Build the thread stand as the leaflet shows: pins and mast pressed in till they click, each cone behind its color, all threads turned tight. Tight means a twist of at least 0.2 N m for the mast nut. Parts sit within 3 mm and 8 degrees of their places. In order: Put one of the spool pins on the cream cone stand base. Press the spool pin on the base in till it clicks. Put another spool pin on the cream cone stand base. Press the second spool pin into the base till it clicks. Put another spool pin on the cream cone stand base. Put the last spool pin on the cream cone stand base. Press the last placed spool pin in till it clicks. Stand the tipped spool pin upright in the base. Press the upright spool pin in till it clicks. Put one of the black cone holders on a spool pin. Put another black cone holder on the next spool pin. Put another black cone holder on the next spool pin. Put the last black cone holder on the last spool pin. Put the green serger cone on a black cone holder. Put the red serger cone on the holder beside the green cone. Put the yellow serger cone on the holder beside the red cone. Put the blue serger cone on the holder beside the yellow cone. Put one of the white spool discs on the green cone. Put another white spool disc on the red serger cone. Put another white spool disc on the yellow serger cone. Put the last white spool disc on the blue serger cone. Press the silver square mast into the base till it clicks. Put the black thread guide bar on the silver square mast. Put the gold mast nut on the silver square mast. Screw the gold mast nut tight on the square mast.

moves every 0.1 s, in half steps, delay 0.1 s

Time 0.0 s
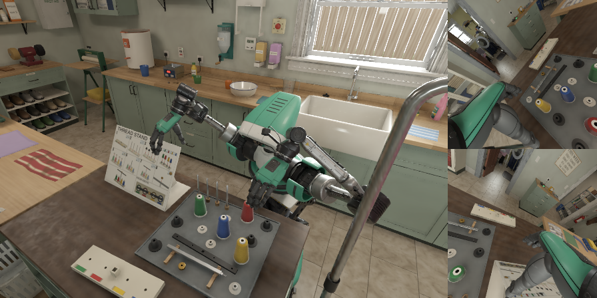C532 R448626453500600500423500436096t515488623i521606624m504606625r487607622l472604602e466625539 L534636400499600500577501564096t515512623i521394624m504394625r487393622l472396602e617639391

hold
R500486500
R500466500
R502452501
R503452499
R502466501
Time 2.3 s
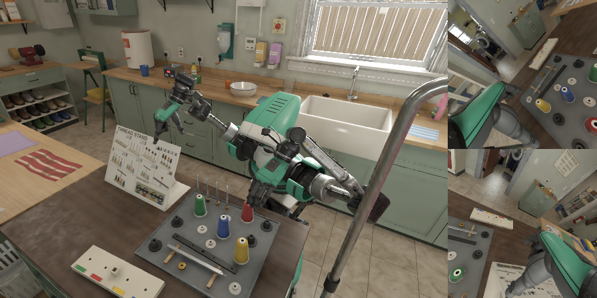C532 R448613453500600500423500436072t515488623i515605624m506543574r490539569l479538562e471620533 L534636400499600500577501564096t515512623i521394624m504394625r487393622l472396602e617639391

R501420498
R501420498r500501499l500501499
R501432498r500501499
R501450498
R500470500
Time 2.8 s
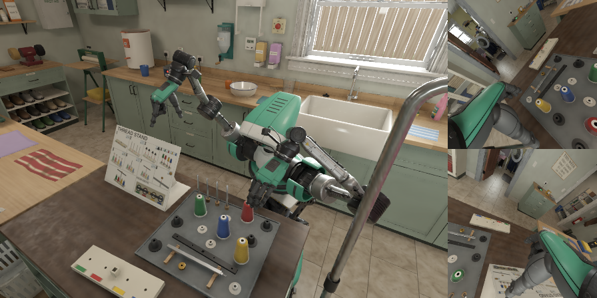C532 R448595453500600500423500436072t515488623i515606624m506543575r490540567l479539560e486611518 L534636400499600500577501564096t515512623i521394624m504394625r487393622l472396602e617639391

R499486502
hold
hold
hold
R500500500
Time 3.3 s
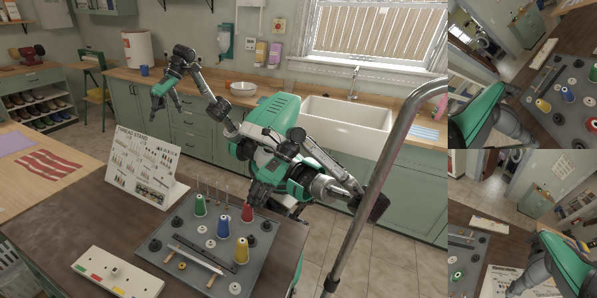C532 R448591453500600500423500436072t515488623i515605624m506543575r490540566l479539560e495609510 L534636400499600500577501564096t515512623i521394624m504394625r487393622l472396602e617639391

hold
R500498500
hold
hold
hold
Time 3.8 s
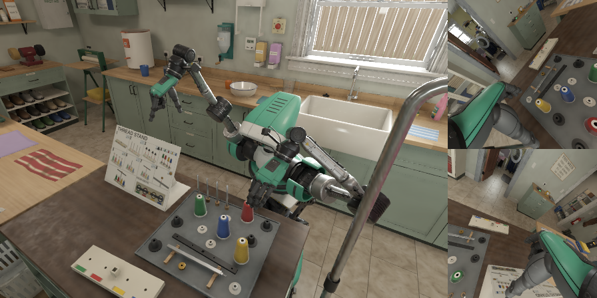C532 R448591453500600500423500436072t515488623i515605624m506543575r490540566l479539560e496609509 L534636400499600500577501564096t515512623i521394624m504394625r487393622l472396602e617639391

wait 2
R501498498498500499500
R502498494495500497500
R504496491491502496500e495500504
R505496486487504494500e488500511
R504494483484504492500e487500513
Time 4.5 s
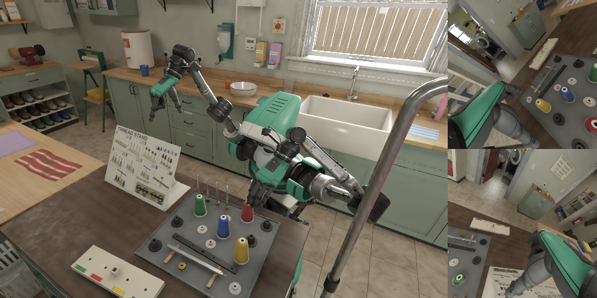C532 R448590452501600496422499437072t515488623i515606624m506543575r490540566l479539560e496609509 L534636400499600500577501564096t515512623i521394624m504394625r487393622l472396602e617639391

R505492479481504489500e487500513
R507490476479506485500e484500516
R511490473475506483500e480500518
R515486471471506478500e478502521
R516486470469508471500e477504523
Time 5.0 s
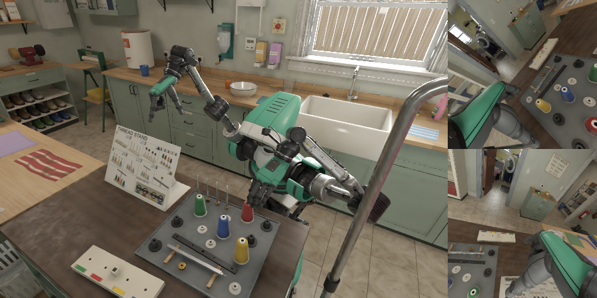C532 R450588445511597479419497441072t515488623i515606624m506543575r490540566l479539560e492609513 L534636400499600500577501564096t515512623i521394624m504394625r487393622l472396602e617639391

R521482469467508467500e475504526
R525482471467510463500e473506530
R531480473467510456500e471508531
R534476475467510449500e472508534
R538476480467508441500e470510537
